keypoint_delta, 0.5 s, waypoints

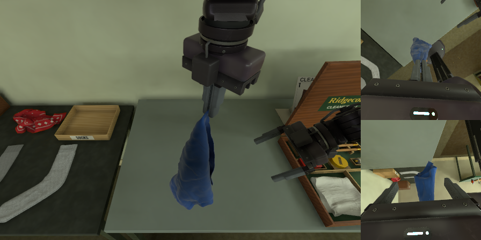R 244 422 259, -79 61 -6, 8 0 -100, 110. L 58 217 240, 0 100 0, 71 0 -71, 3. Base. Head 0 46. Camera 689, 0 72 70, 100 0 0

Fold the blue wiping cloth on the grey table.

R500500500 L500500500503500497497500503 B500500500 E499500
